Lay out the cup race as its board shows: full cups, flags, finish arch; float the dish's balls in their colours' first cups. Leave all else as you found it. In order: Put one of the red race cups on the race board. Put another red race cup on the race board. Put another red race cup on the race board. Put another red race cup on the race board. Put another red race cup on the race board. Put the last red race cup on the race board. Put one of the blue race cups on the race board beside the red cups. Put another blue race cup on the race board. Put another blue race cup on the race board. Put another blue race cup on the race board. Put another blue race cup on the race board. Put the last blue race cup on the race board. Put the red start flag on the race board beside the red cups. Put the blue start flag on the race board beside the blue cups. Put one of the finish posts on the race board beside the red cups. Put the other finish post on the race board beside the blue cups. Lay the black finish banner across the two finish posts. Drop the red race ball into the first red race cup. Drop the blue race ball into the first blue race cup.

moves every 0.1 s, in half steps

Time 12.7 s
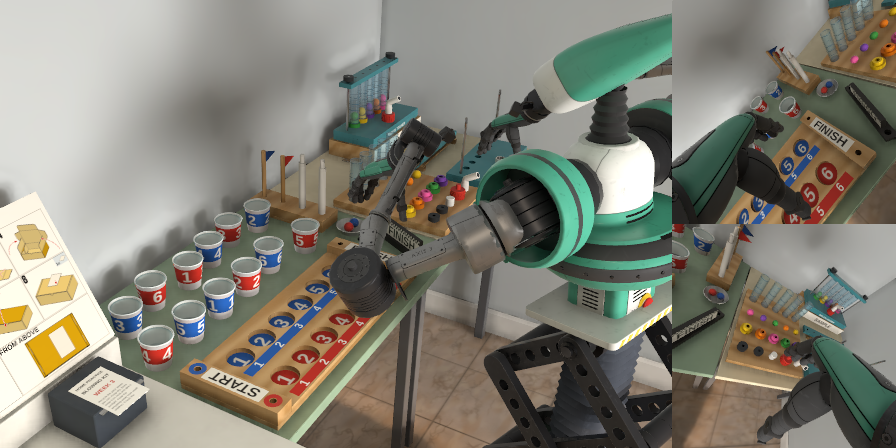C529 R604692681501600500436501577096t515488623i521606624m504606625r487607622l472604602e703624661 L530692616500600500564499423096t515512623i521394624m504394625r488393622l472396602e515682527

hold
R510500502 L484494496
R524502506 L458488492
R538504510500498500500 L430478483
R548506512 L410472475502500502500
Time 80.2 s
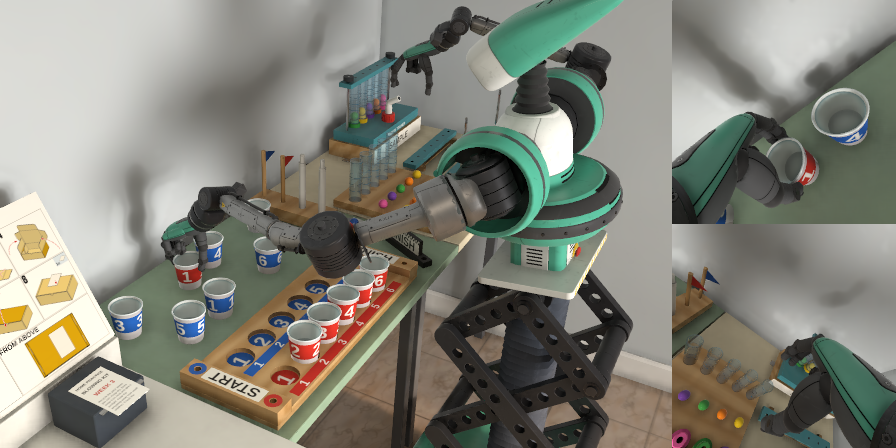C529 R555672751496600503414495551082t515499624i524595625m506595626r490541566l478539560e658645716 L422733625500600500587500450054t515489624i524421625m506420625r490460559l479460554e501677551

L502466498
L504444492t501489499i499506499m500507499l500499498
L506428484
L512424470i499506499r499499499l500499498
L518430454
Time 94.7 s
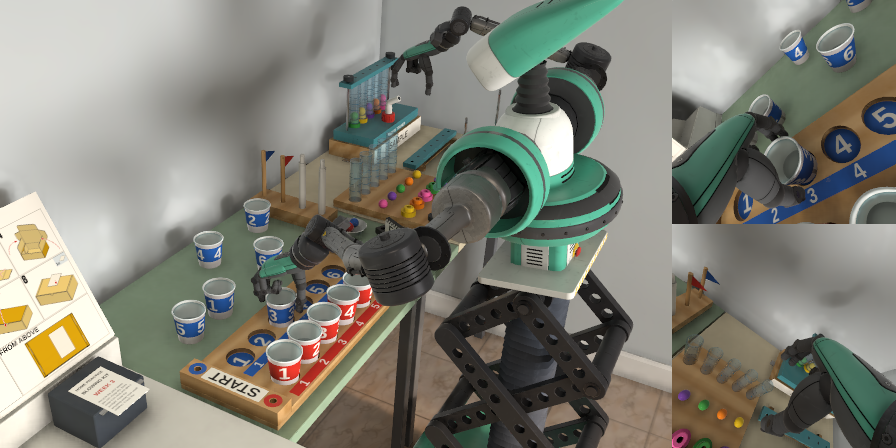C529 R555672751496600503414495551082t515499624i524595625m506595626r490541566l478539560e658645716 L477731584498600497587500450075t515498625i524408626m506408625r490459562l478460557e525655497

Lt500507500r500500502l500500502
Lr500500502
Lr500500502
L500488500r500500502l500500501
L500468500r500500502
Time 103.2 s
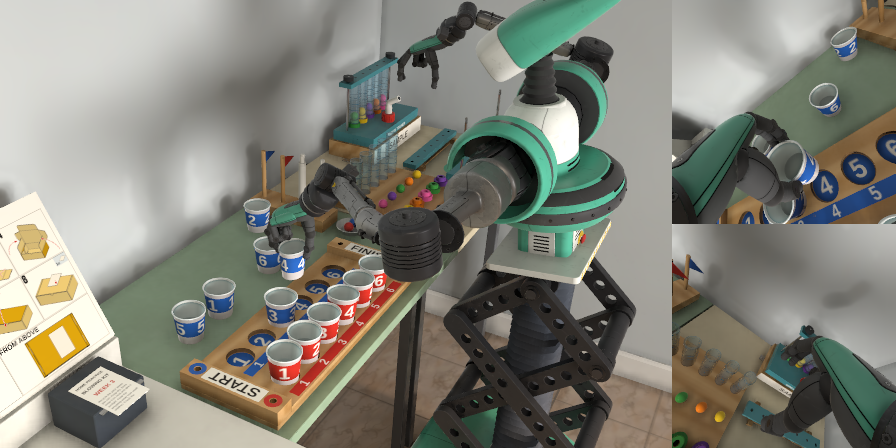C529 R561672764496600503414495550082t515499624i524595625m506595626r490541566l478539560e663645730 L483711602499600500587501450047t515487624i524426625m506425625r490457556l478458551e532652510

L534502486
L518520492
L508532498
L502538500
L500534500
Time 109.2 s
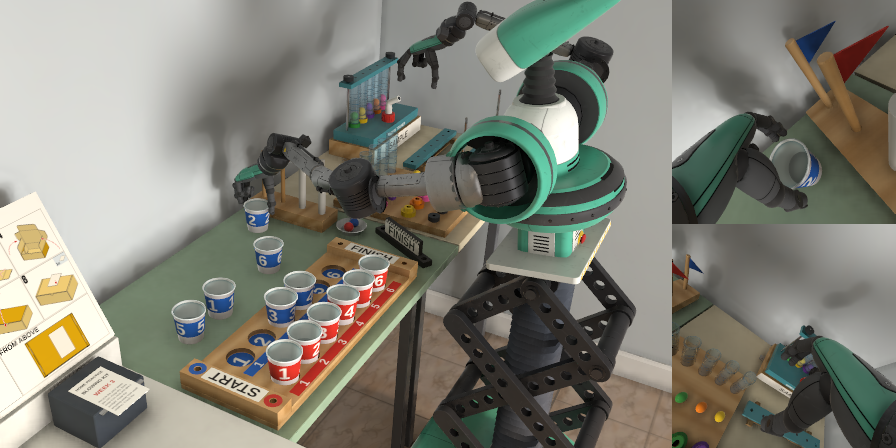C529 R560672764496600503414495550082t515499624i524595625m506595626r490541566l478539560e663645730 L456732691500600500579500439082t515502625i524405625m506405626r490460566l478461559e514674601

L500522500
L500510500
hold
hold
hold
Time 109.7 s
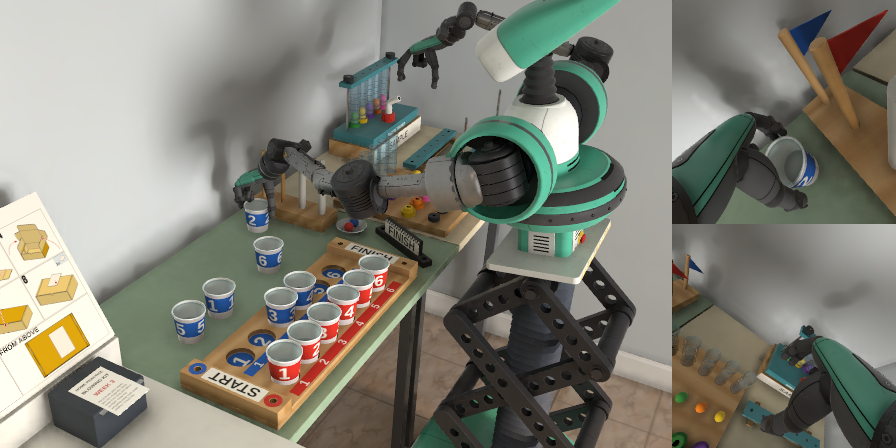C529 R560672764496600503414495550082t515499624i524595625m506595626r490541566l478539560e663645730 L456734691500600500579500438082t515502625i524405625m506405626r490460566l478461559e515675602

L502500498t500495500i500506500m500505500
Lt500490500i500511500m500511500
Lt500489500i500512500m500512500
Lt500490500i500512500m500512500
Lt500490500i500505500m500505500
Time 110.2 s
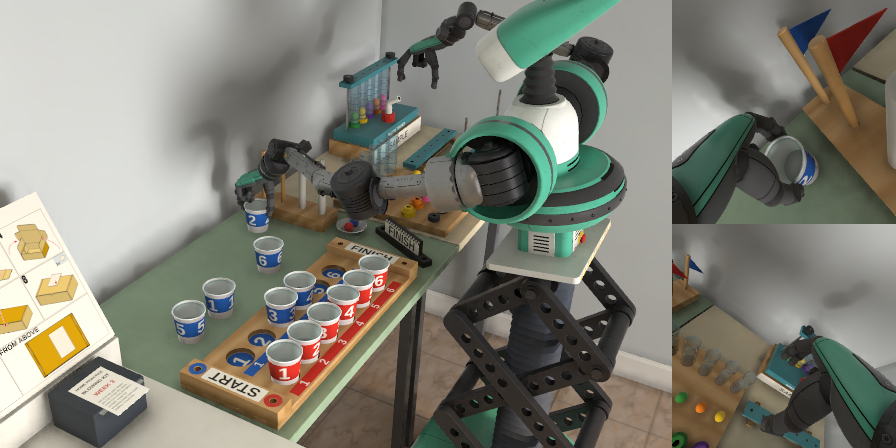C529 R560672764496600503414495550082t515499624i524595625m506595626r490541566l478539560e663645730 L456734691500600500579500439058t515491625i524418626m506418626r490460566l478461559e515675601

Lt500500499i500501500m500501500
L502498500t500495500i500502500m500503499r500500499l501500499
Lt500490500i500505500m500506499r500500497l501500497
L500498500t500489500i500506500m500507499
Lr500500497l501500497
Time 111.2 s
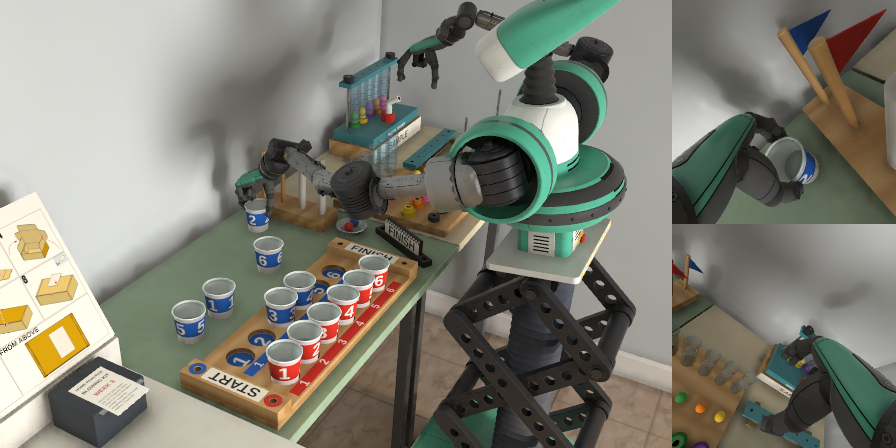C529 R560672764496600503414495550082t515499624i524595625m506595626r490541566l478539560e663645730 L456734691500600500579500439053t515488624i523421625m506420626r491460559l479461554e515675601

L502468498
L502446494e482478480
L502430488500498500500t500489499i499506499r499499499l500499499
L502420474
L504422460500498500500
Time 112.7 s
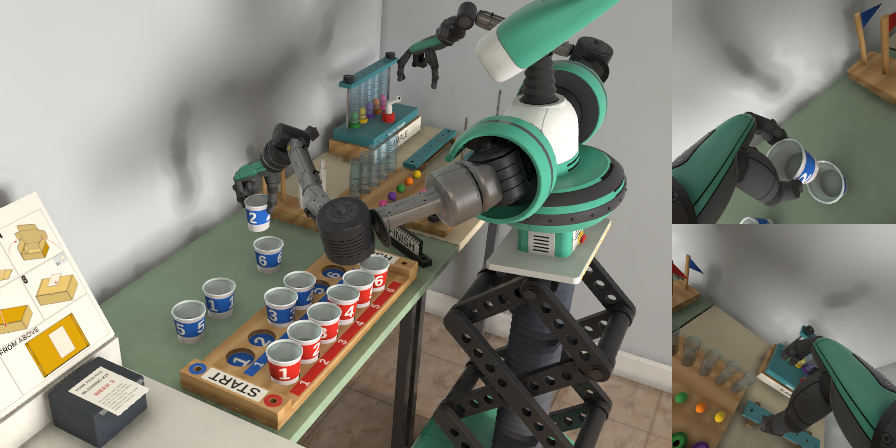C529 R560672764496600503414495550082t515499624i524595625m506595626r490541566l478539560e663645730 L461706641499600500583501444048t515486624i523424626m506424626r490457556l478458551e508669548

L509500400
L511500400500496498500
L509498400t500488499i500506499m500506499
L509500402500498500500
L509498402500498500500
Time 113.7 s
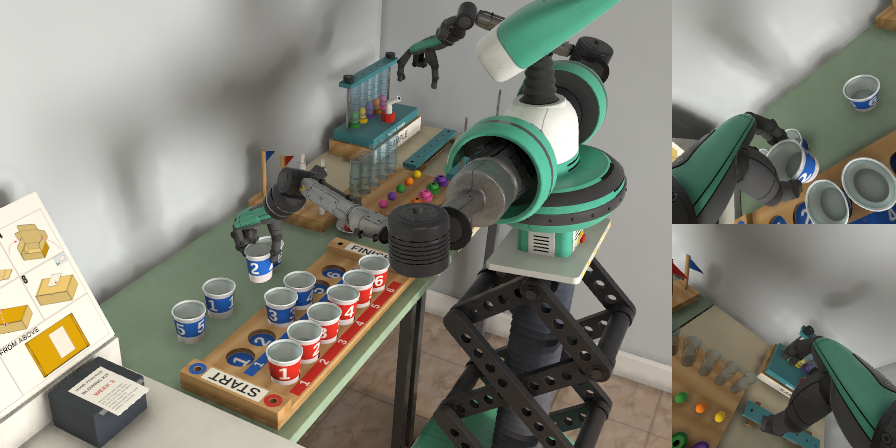C529 R560672764496600503414495550082t515499624i524595625m506595626r490541566l478539560e663645730 L466707589500600501586501448047t515486624i523425625m506424626r490457557l478458552e534649508

L509506404500498500500t501492500i500504500m500504499e564454465
L509510408t501490499m500505499r500500501e560462473
L507514424500498500500l501500500e546470482
L507524440498498498500t500491499e534476488
L502526466t500492499m500504499
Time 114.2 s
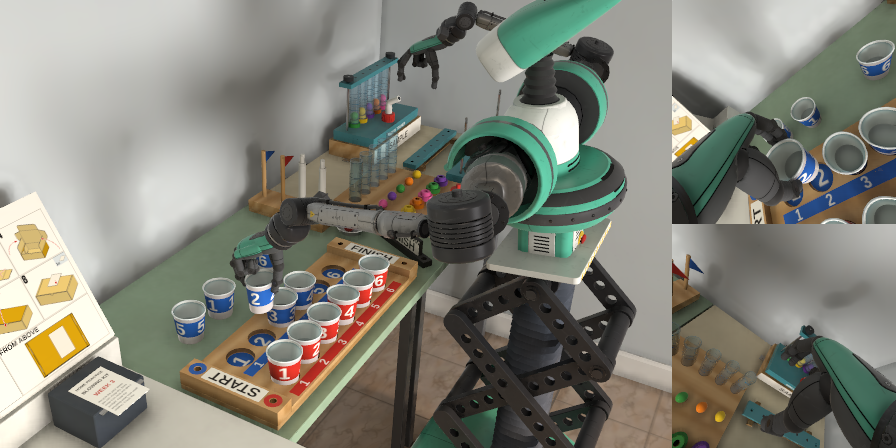C529 R561672764496600503414495550082t515499624i524595625m506595626r490541566l478539560e663645730 L468711569500600500587500450047t515486625i524425626m506424626r490458558l479459553e548639501

L502534486t500493499i500503499
L500544496r500500501l500500501
L500554500t500493500
L500550500t500491500i499504500m500505499
L500538500t500488499i499505500m500506499r500500499
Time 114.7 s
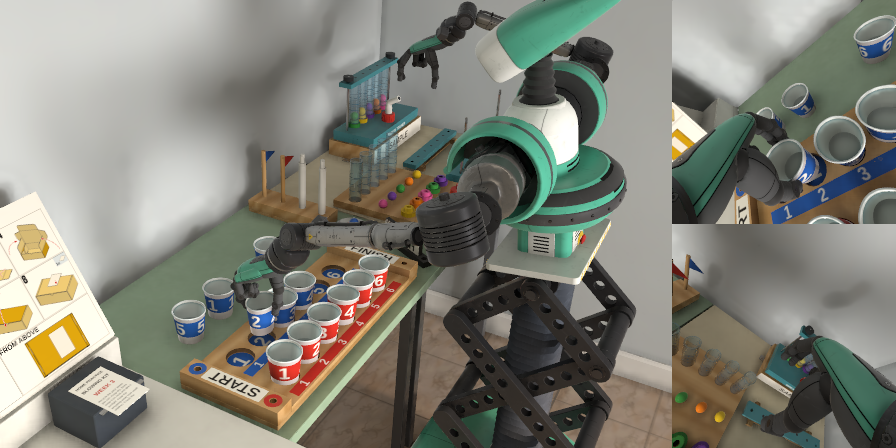C529 R560672764496600503414495550082t515499624i524595625m506595626r490541566l478539560e663645730 L468723568500600500587500450047t515487625i524425625m507424626r490458559l478459553e546641502

L502520500t501487498i499506499m500506498r500500498l500500499
Lt501488498r500499498l500499498
Lt500491499i500505499m500505498
L500498500t500492499i500504500m500504499l501500500
Lr500501501
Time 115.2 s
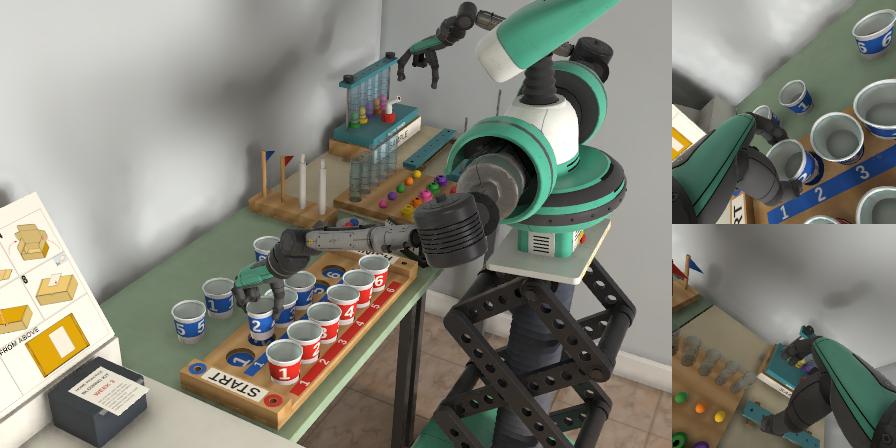C529 R561672764496600503414495550082t515499624i524595625m506595626r490541566l478539560e663645730 L468725568500600500587500450047t515486624i524425626m507424625r490457557l478458552e545642502

L498506504500500502500t500491499
L500512506500500504500t500492499
L500516504l500500501
L500518502t500493499i500503499r500500501l500501501
L500520500r500500502l500501502
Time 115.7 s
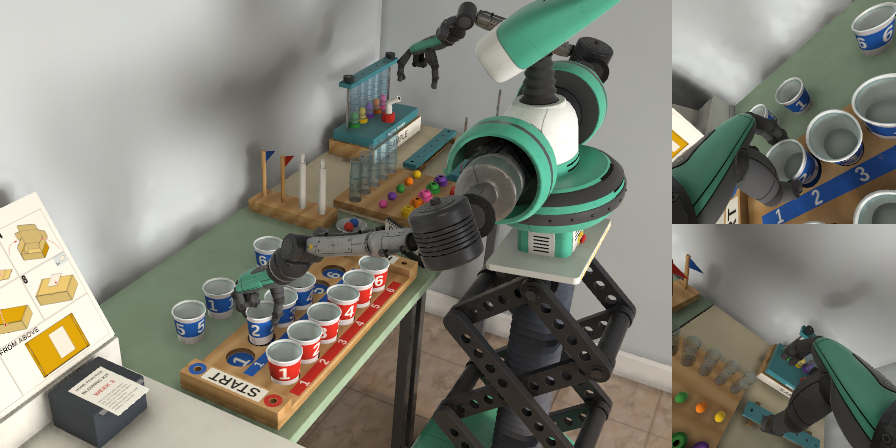C529 R560672764496600503414495550082t515499624i524595625m506595626r490541566l478539560e663645730 L468729569498600500587501450047t515487624i524425625m507424625r490458559l478459553e544643503

L502518500t500494500
L500510500t500491500i499504500
L500502500t501488499i499505500m499506499r500500499l500499499
Lt501487499r500499497l501499498
hold
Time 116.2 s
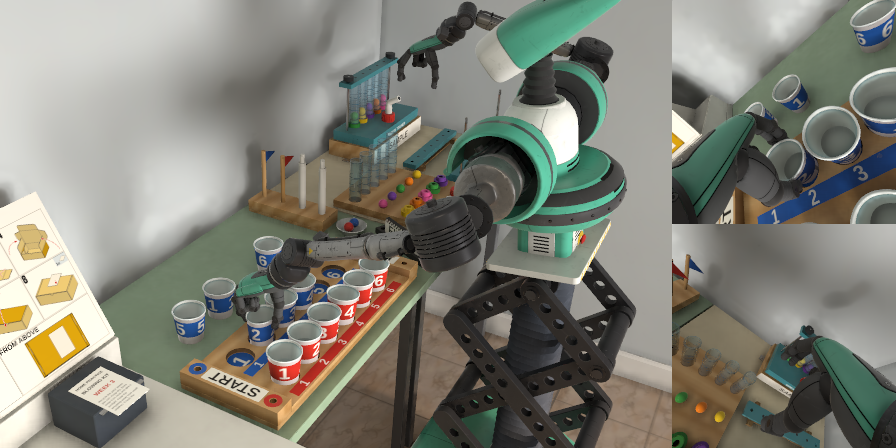C529 R560672764496600503414495550082t515499624i524595625m506595626r490541566l478539560e663645730 L468731569498600500587502450047t515486625i524425626m506424626r490458558l479459553e543644503

L500500500t500489499l500500499
Lt500496500i500499500m500500499r500501501l500500501
Lt500507500i500488500m500489500r500502504l501502503
Lt500515500i500481500m500482500r500502507l501502506
Lt500516500i500483500m500483500l500501503
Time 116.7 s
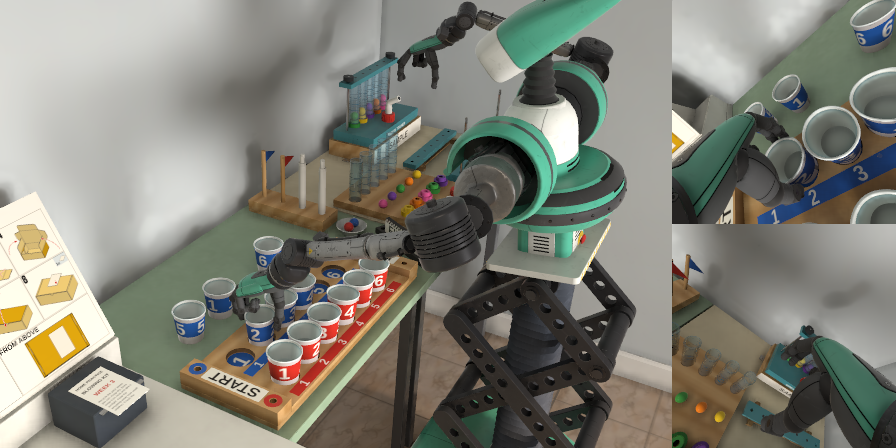C529 R561672764496600503414495550082t515499624i524595625m506595626r490541566l478539560e663645730 L468731569498600500587502450070t515495625i524410626m506410626r490460563l479461557e543644503

Li500491499m500491499r500500504l500500502
Lt500504499l500500502
Lr500500502
L500496500
L500478500
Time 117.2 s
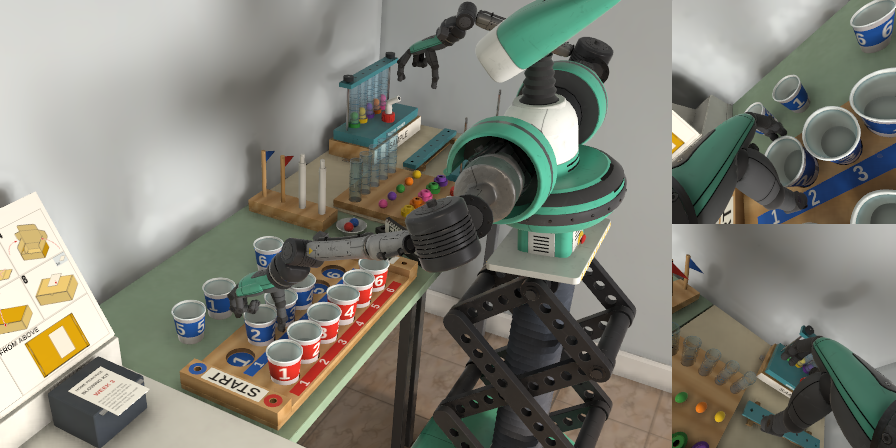C529 R560672764496600503414495550082t515499624i524595625m506595626r490541566l478539560e663645730 L468731569498600500587501450082t515502624i524405625m506405625r490460566l479461559e543644503

L500458500
L496454504
L488460514
L470474536
L453486556
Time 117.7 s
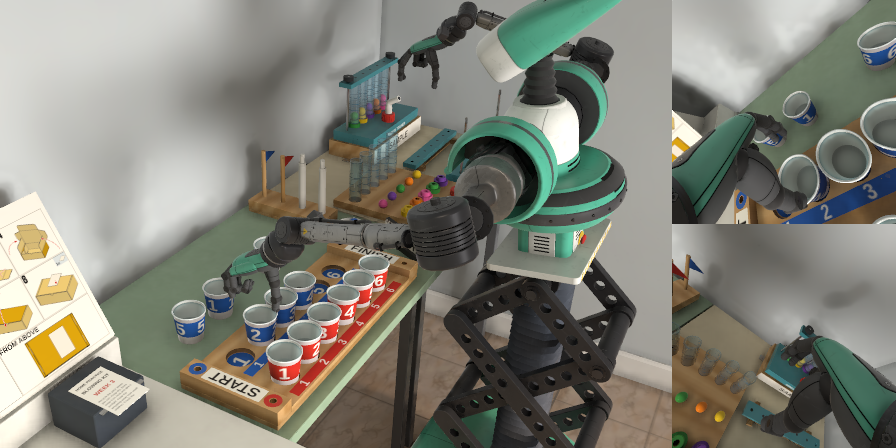C529 R561672764496600503414495550082t515499624i524595625m506595626r490541566l478539560e663645730 L463721574498600500587501450082t515502624i524405625m506405625r490460566l479461559e542644503

L441496569500500498500
L437498575
L435498577
L437498573500500500500
L449500562e449534554
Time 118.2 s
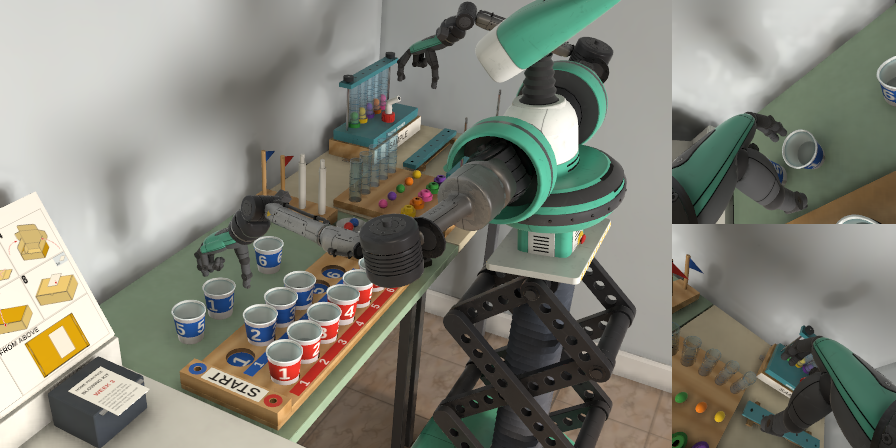C529 R560672764496600503414495550082t515499624i524595625m506595626r490541566l478539560e663645730 L447721593501600500586500450082t515502624i524405625m506405625r490460566l479461559e525659516

L462498546e464522544
L478498524
hold
L502500500
L502498500
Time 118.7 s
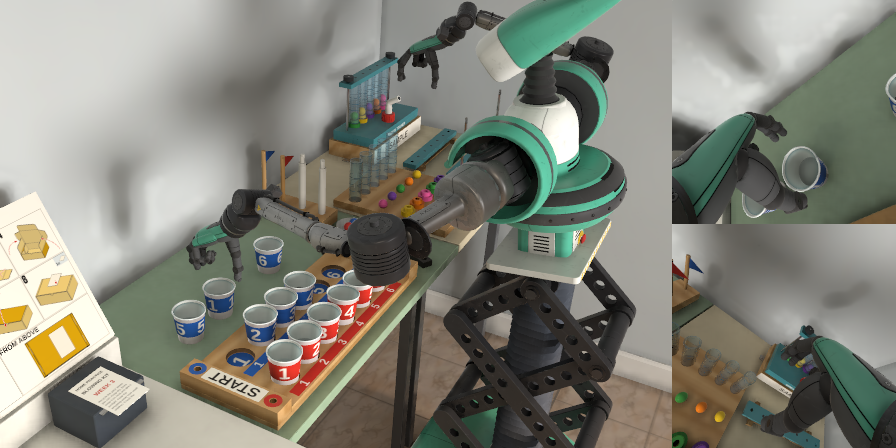C529 R561672764496600503414495550082t515499624i524595625m506595626r490541566l478539560e663645730 L443721598500600500586500450083t515502624i524405625m506405625r490460566l479461559e520662522

L500502500
L500520498
L502540500
L502550500
L500550500
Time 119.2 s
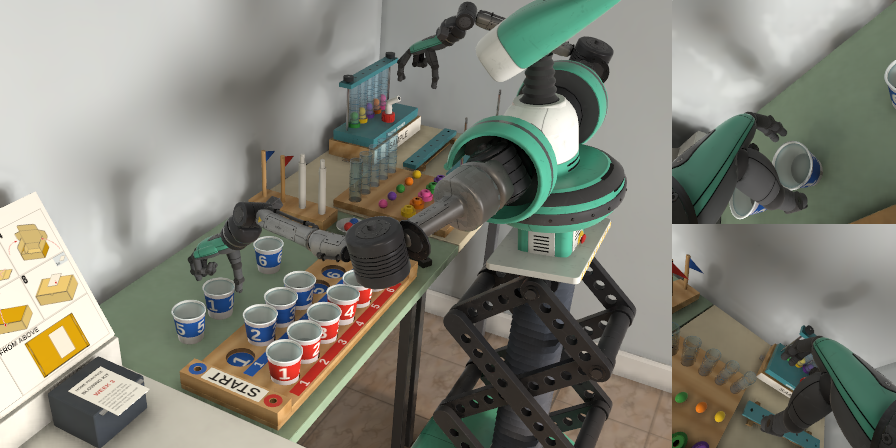C529 R560672764496600503414495550082t515499624i524595625m506595626r490541566l478539560e663645730 L444729598500600500587500450083t515502624i524405625m506405625r490460566l479461559e520664522

L500536500
L502524500
hold
hold
hold
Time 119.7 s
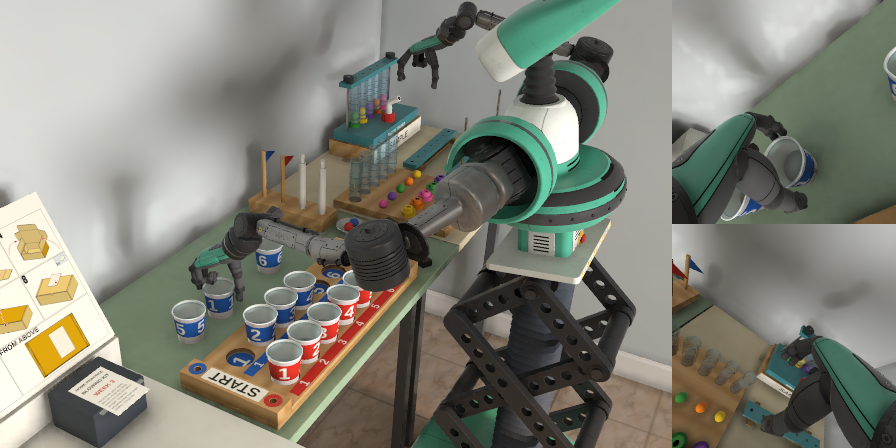C529 R561672764496600503414495550082t515499624i524595625m506595626r490541566l478539560e663645730 L444734598500600500587500450083t515502624i524405625m506405625r490460566l479461559e520666523

L500500500
Lt500495500i500503500m500503500
L498500500t500489500i500509500m500509500
Lt500486500i500513500m500512500
Lt500486500i500512500m500512500
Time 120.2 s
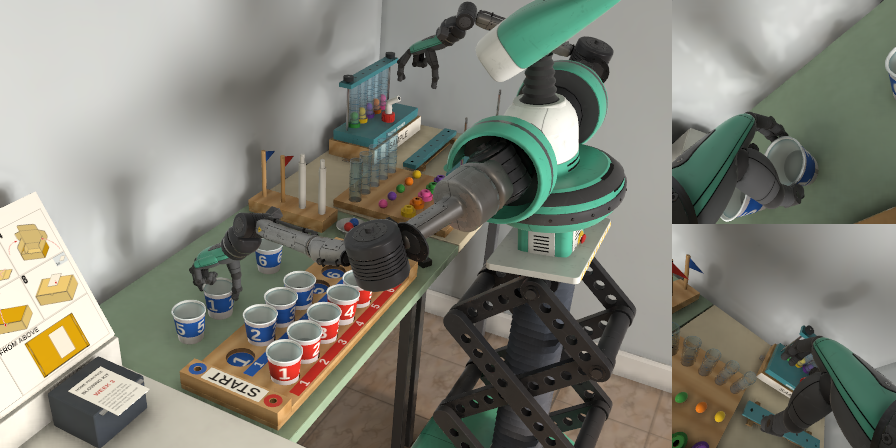C529 R560672764496600503414495550082t515499624i524595625m506595626r490541566l478539560e663645730 L443734598500600500587500450061t515491624i524415625m506415625r490460566l479461559e520666523

Lt500499500i500502500m500504500
Lt500494500i500502500r500500499
Lt501489500i500504500m500504500r500500497l500500497
Lt501487500l501500497
Li499505500m500505499r500500497
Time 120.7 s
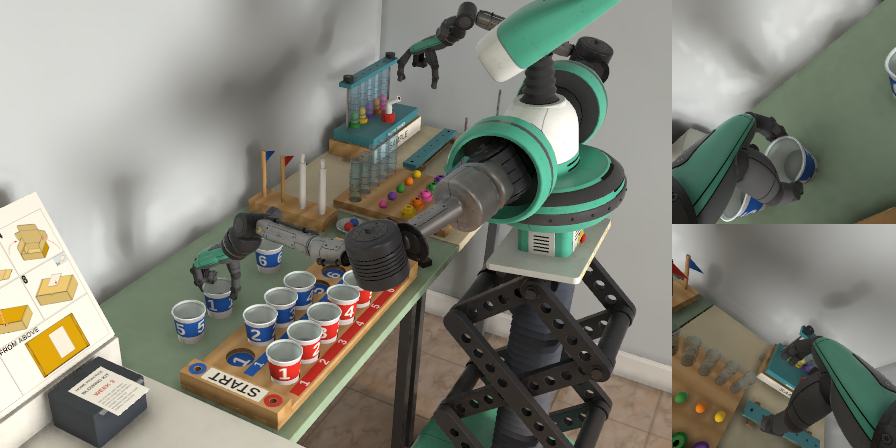C529 R561672764496600503414495550082t515499624i524595625m506595626r490541566l478539560e663645730 L443734598500600500587500450057t515488624i524417625m506416626r490460564l479461557e520666523

Lt500489499r500500497l501499498
Li499506500m500506499l501500498
Lr500500497l500500498
L500496498t500490499r500500497l500500498
L500486498
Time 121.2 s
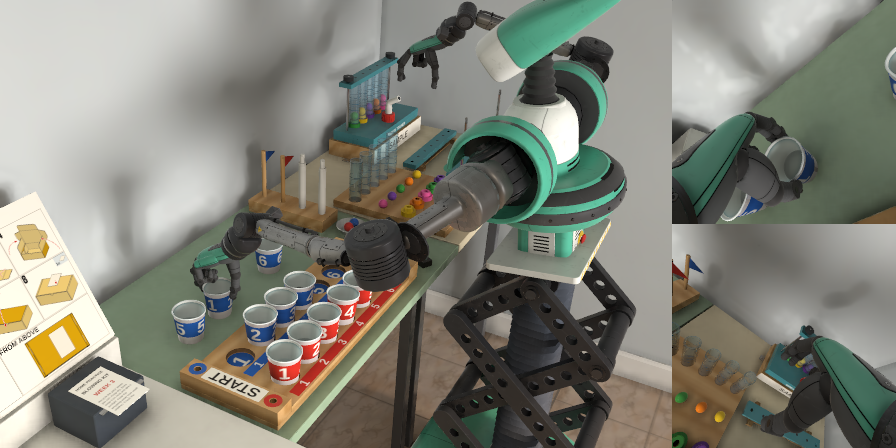C529 R560672764496600503414495550082t515499624i524595625m506595626r490541566l478539560e663645730 L443733597500600500587500450054t515487624i523418626m506417625r491460559l479460554e520666523

L500470500t500489499m500506499r500499497l500499498
L502448498
L504430492
L506418480i500506499r499499499l500499499
L510418468
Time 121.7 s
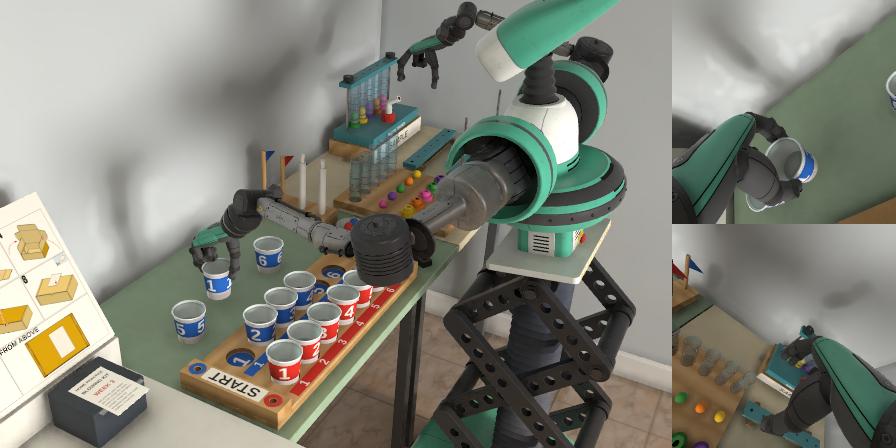C529 R560672764496600503414495550082t515499624i524595625m506595626r490541566l478539560e663645730 L444718595500600500587501450052t515486624i524419625m506418625r490458557l479459551e522661520

L516428454
L521444442t501490499m500506499r500499499
L525460426
L527474416
L529488410
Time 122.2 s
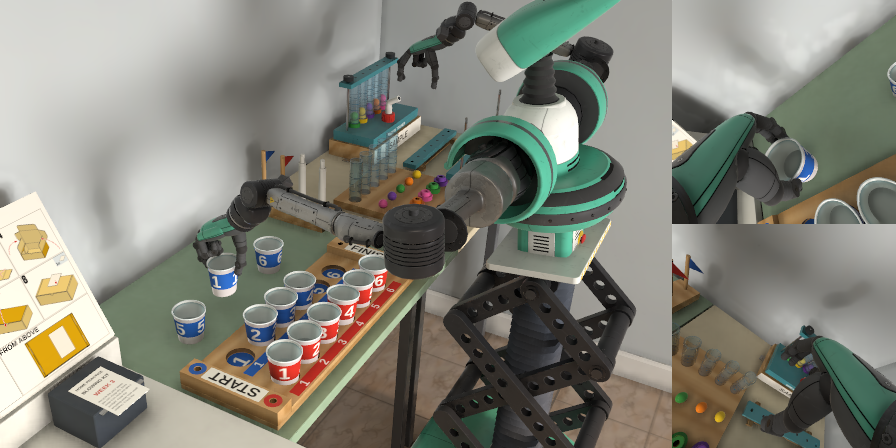C529 R560672764496600503414495550082t515499624i524595625m506595626r490541566l478539560e663645730 L450706577499600500586501450051t515485624i524420625m506419625r490458556l478459551e533650509

L531498410
L531504410e560464469
L529508414e554468477
L523514428e544476482
L519524446
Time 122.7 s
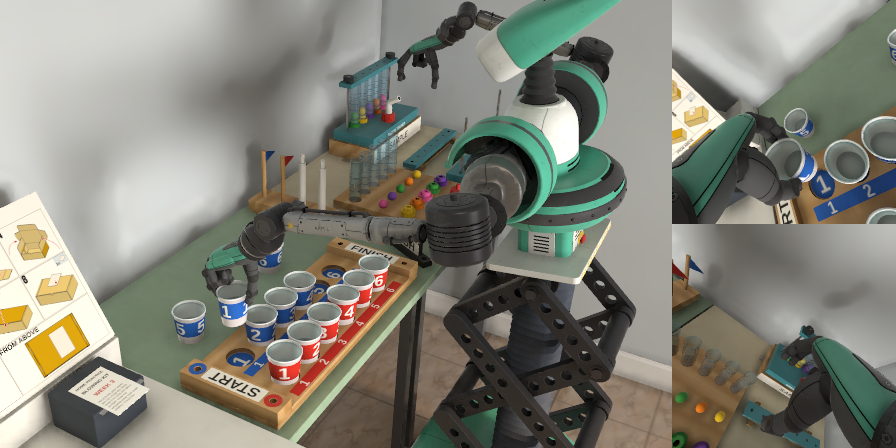C529 R561672764496600503414495550082t515499624i524595625m506595626r490541566l478539560e663645730 L457709555500600501586501450050t515485624i524420625m506419625r490458556l478459551e548641501

L510528470t500490499i500505500m500506499
L506538486498500500500
L500548496
L500554500
L500550500
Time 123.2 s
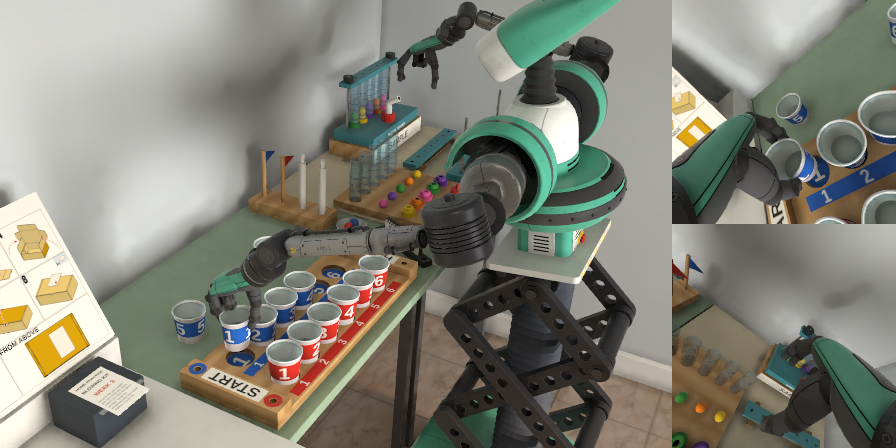C529 R560672764496600503414495550082t515499624i524595625m506595626r490541566l478539560e663645730 L458721553500600500586500450049t515484624i524421625m506420625r490458556l478459551e548641501

L500536500
L500518500
L500504500
hold
hold
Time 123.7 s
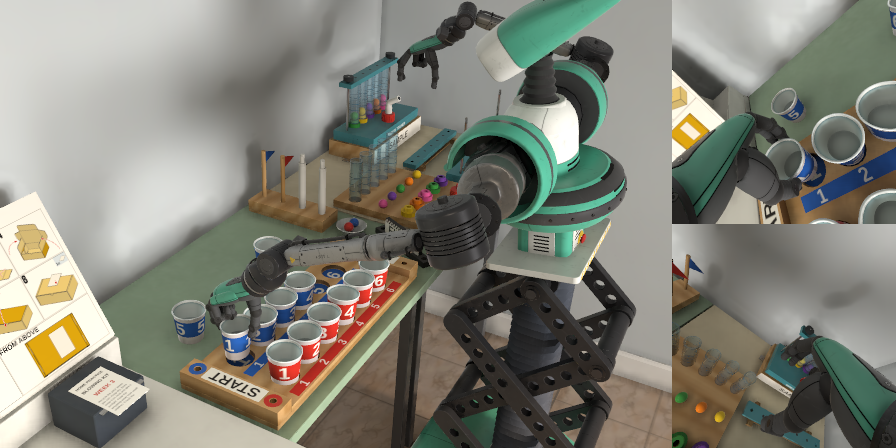C529 R560672764496600503414495550082t515499624i524595625m506595626r490541566l478539560e663645730 L458725552500600500586500450048t515484624i524421625m506420625r490458556l478459551e546642502

hold
hold
L504506502
L508514506500502498500
L506518504
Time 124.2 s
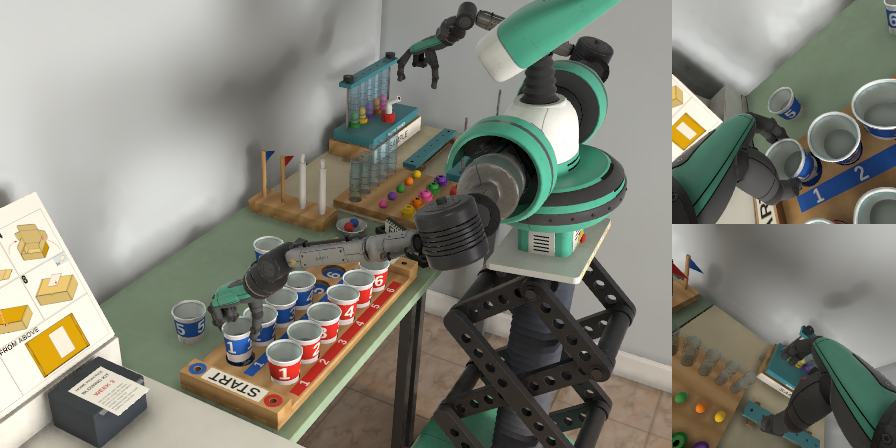C529 R561672764496600503414495550082t515499624i524595625m506595626r490541566l478539560e663645730 L459727553501600500586500449048t515484624i524421625m506420625r490458556l478459551e546642502

L502518502
L500520500
L502518500
L502510500
hold
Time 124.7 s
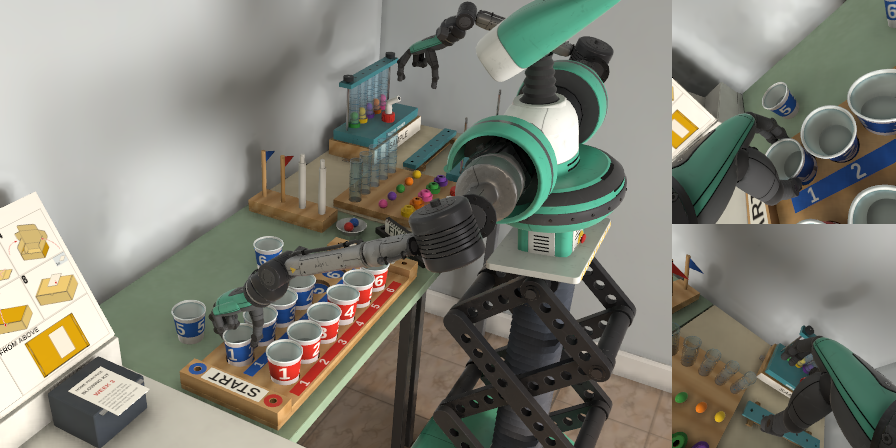C529 R561672764496600503414495550082t515499624i524595625m506595626r490541566l478539560e663645730 L459731553500600500586500449048t515484624i524421625m506420625r490458556l478459551e544643502

L500500500
hold
Lt500490499i499505500
Lt500496500i499500500m500501500r500500502l500500501
Lt500508501i500490501m500491501r500501503l500501503
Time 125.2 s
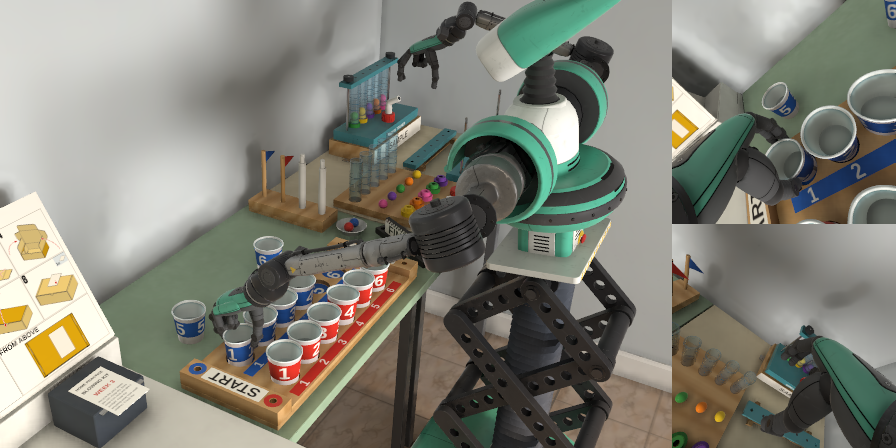C529 R561672764496600503414495550082t515499624i524595625m506595626r490541566l478539560e663645730 L459731553501600500586500449049t515485625i524421625m506420625r490458557l478459552e544643502

Lt500517500i500484500m500485500r500502508l501502507
Lt500518500i500486500m500486500r500501505
Lt500511499
L500500500r500500502l500500502
Ll500500502
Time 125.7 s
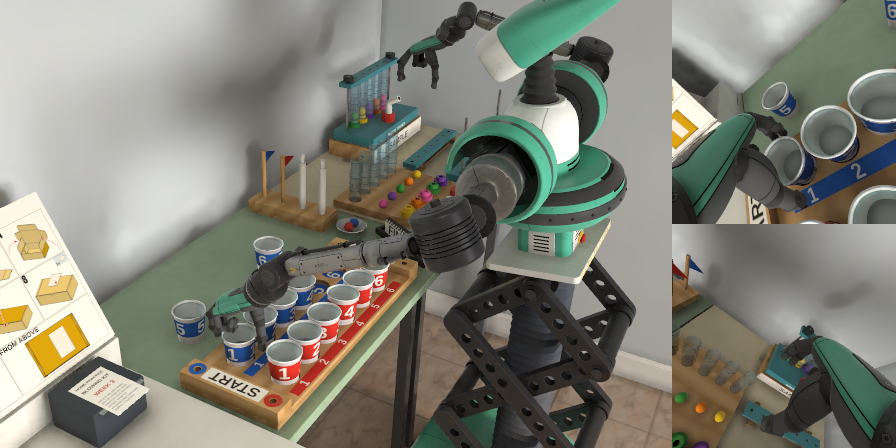C529 R561672764496600503414495550082t515499624i524595625m506595626r490541566l478539560e663645730 L459731553501600500586499449082t515502624i524405626m506404625r490459564l479461559e544643502

L500496500r500500502
L500478500r500500502
L500458500
L494450506
L484454514
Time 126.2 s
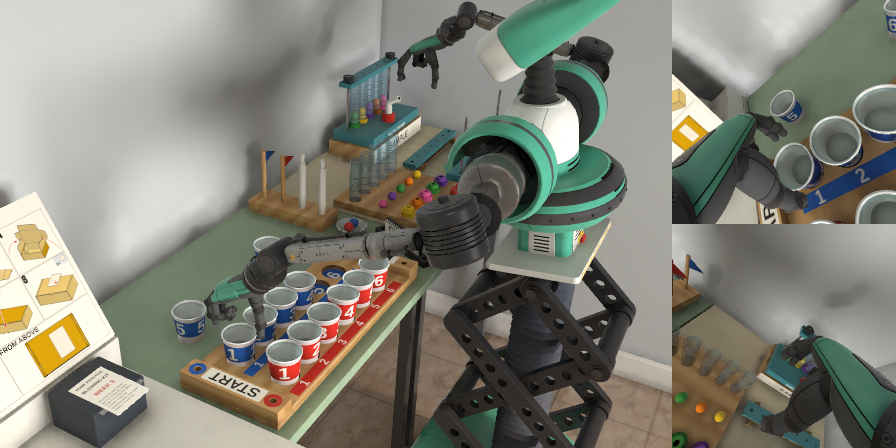C529 R561672764496600503414495550082t515499624i524595625m506595626r490541566l478539560e663645730 L458723554500600500586500449082t515502624i524405626m506404625r490459566l479461560e546642502

L460464532
L440476549500498500500
L427488559
L423496561
L423502561
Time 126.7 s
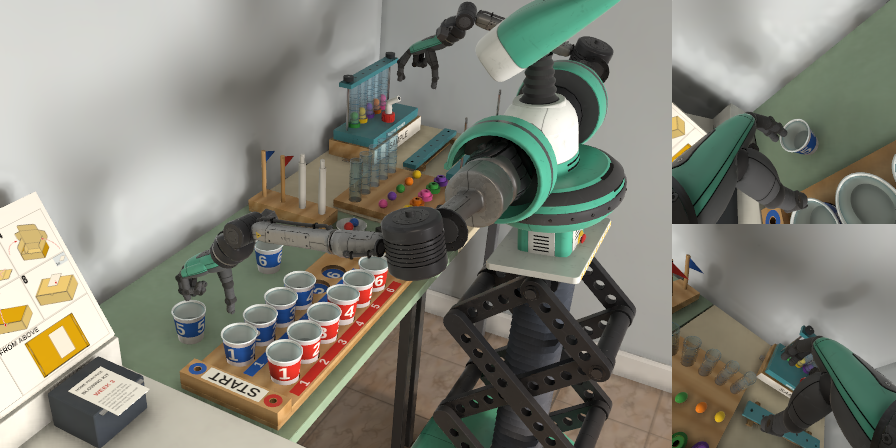C529 R560672764496600503414495550082t515499624i524595625m506595626r490541566l478539560e663645730 L441719567501600500586499450082t515502624i524405626m506404625r490459566l479461560e533651509

L427506559
L444512545
L464516530
L482510514
hold
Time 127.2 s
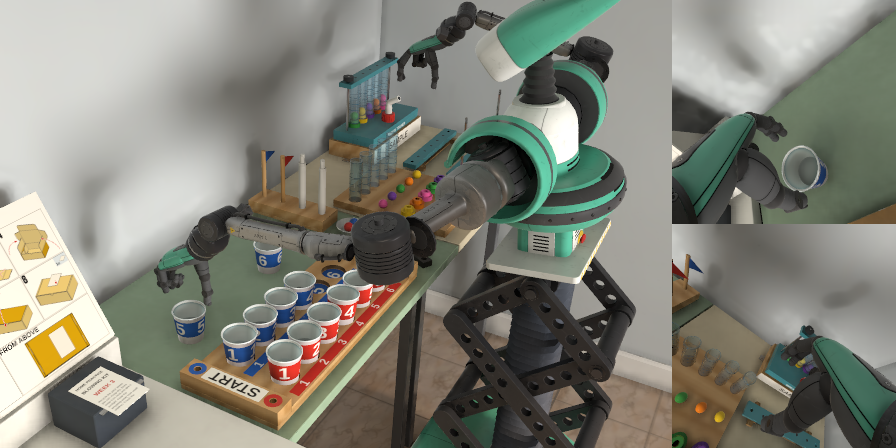C529 R560672764496600503414495550082t515499624i524595625m506595626r490541566l478539560e663645730 L430721576501600500586499450082t515502624i524405626m506404625r490459566l479461560e522660519

hold
hold
L502520500
L502540500502500502500
L502552500
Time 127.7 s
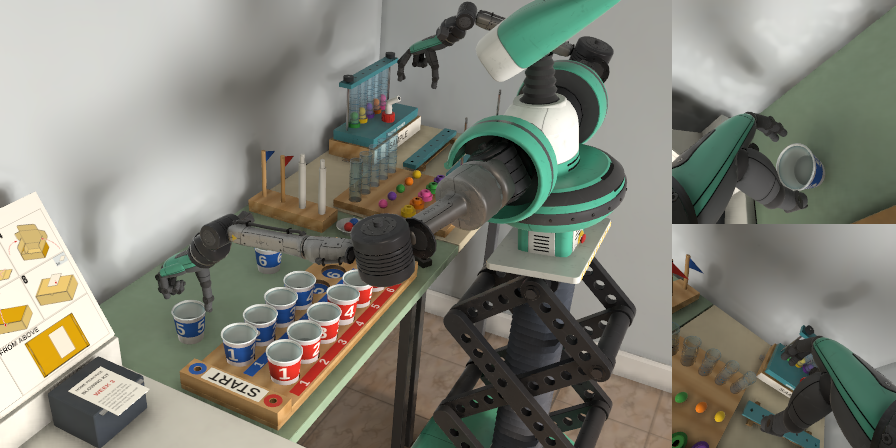C529 R561672764496600503414495550082t515499624i524595625m506595626r490541566l478539560e663645730 L431727576500600501586501450082t515502624i524405626m506404625r490459566l479461560e522661520

L502548498
L500536500
L500522500
L500510500
hold
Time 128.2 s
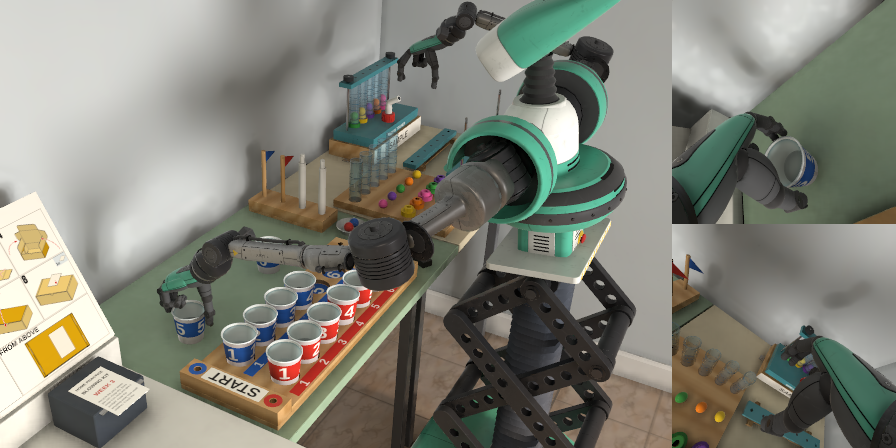C529 R560672764496600503414495550082t515499624i524595625m506595626r490541566l478539560e663645730 L431734576500600501586501450082t515502624i524405626m506404625r490459566l479461560e522664521

hold
hold
Lt500494500i500504500m500506500
Lt500488500i500510500m500511500
Lt500488500i500510500m500512500
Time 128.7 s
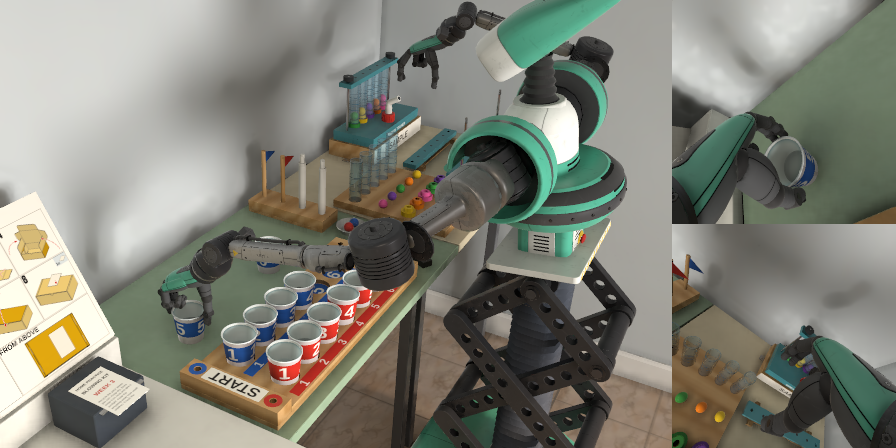C529 R560672764496600503414495550082t515499624i524595625m506595626r490541566l478539560e663645730 L431734576500600501586501450067t515494624i524412626m506412625r490459566l479461560e522664521

Lt500488500i500510500m500512500
Lt500491500i500510500m500505500
Lt500498500i500499500m500501500
Lt500492499i500501499m500504499r500500498l500500498
Lt501488499i500503499m500506499r500500497
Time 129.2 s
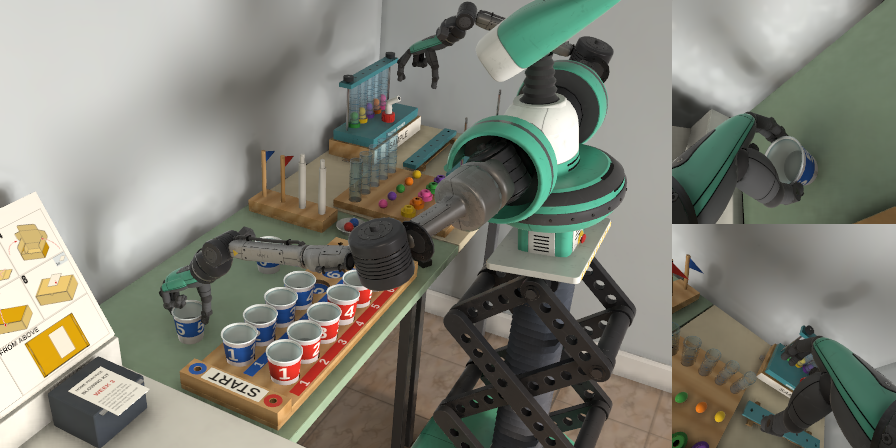C529 R560672764496600503414495550082t515499624i524595625m506595626r490541566l478539560e663645730 L431734576500600501586501450058t515489624i524417625m506417625r490459565l479461559e522664521

L500492500l501500497
L500476500t500489500i500505500m500507499r500500497
L502454502r500500497l501499497
L508432506t500489499m500507499r500500497
L516416510m500507499r500500497l500500498
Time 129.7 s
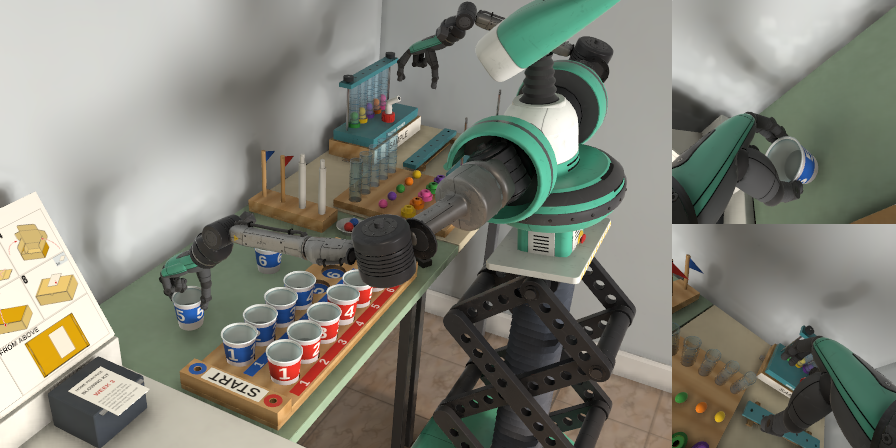C529 R560672764496600503414495550082t515499624i524595625m506595626r490541566l478539560e663645730 L432723577499600501586501450054t515487624i524418625m506418625r490459561l479460555e522661519

L528412518r500500497l500500498
L542418528
L558432537t500490499i499505500m500507499r500499498l500499498
L570448545
L578464551
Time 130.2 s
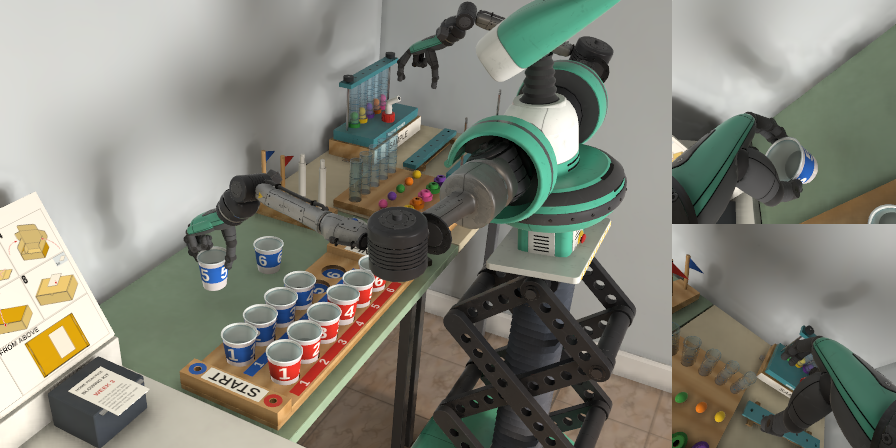C529 R560672764496600503414495550082t515499624i524595625m506595626r490541566l478539560e663645730 L446706586499600500587501450052t515486624i523420626m506419625r491459557l479459552e527655514

L583478553t500489499m500507499r499499499l500499499
L585490555
L585498557
L585500555i500505500m500507499r500499499l500500499
L585500555
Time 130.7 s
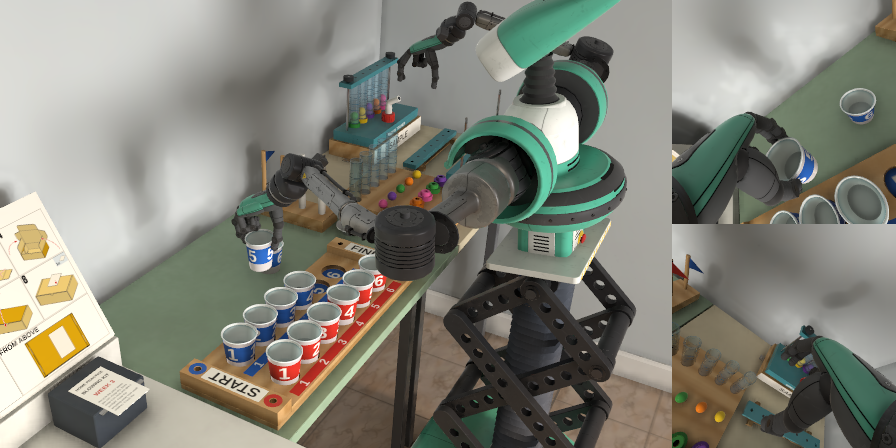C529 R560672764496600503414495550082t515499624i524595625m506595626r490541566l478539560e663645730 L468704600499600500587501450050t515485624i523421626m506420626r490458556l478458551e530653511

L587502555
L587506557500502498500e482508516
L585510555
L578516551
L568526543498500498500t501489499i500505499m500507499
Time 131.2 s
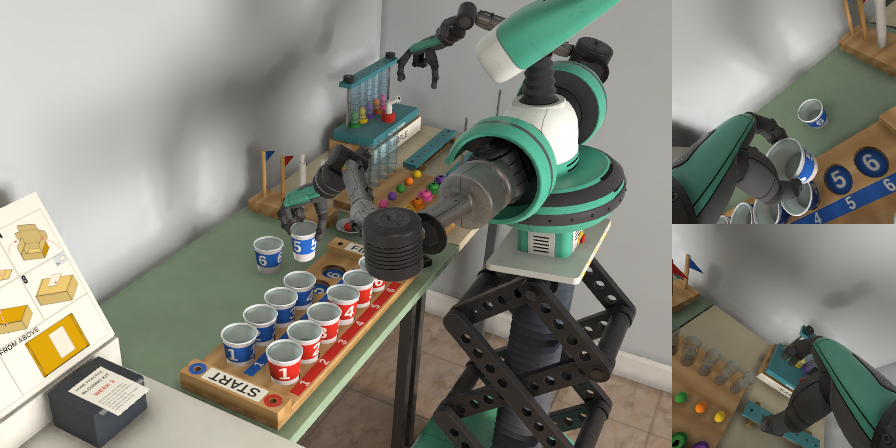C529 R560672764496600503414495550082t515499624i524595625m506595626r490541566l478539560e663645730 L490707614499600500586501449049t515485624i523421626m507421626r490457556l478458551e525656515

L552534532
L530540518500500498500
L514550508
L504560502
L500560500
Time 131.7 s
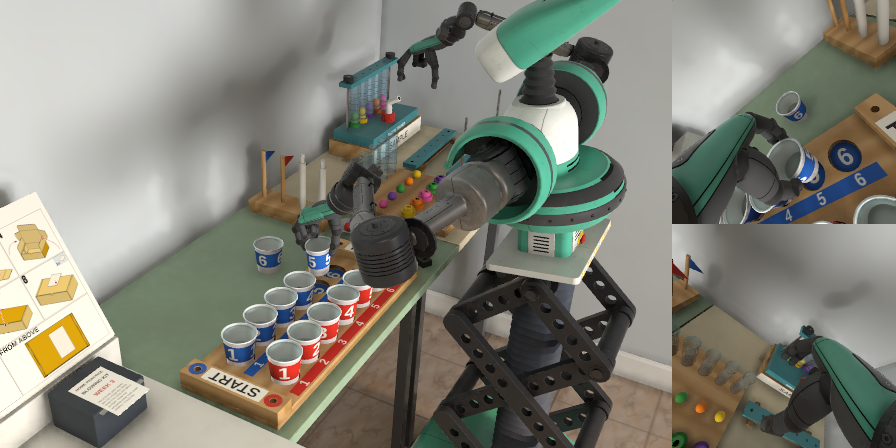C529 R560672764496600503414495550082t515499624i524595625m506595626r490541566l478539560e663645730 L496720617500600500586499450048t515485624i524422625m507422626r490457556l478458551e522662519

L500548498
L502530500
hold
L500502500
hold
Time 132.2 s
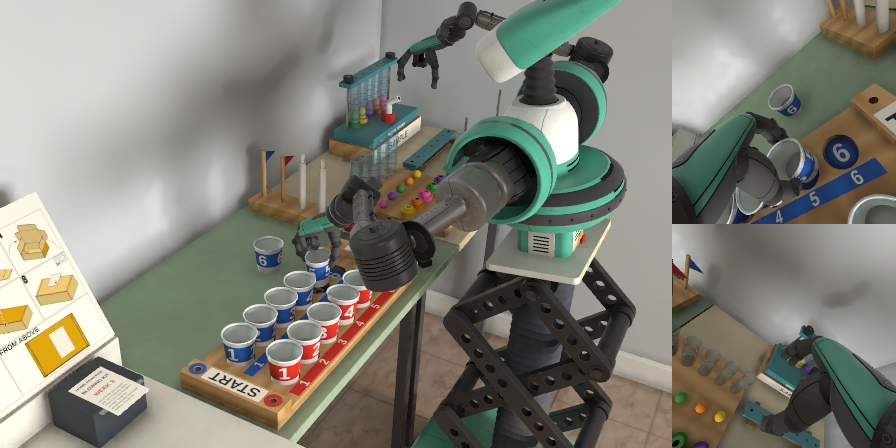C529 R560672764496600503414495550082t515499624i524595625m506595626r490541566l478539560e663645730 L496726617500600500586500450047t515485624i524422625m507422626r490457556l478458551e522664520

hold
L500502494496500506500
L498506490492500510500
hold
hold
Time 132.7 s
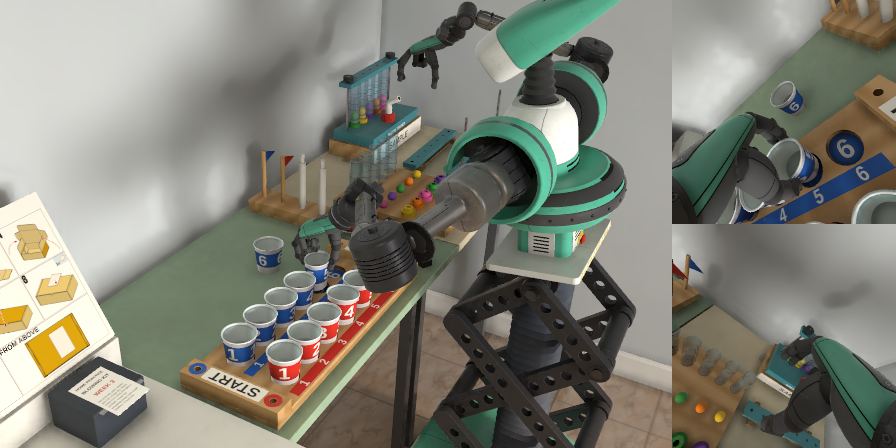C529 R560672764496600503414495550082t515499624i524595625m506595626r490541566l478539560e663645730 L496727616496600496586502450047t515485624i524422625m507422626r490457556l478458551e522665520

hold
L500500498498500502500
L500500498496500502500
L500508500496500502500
L500516500
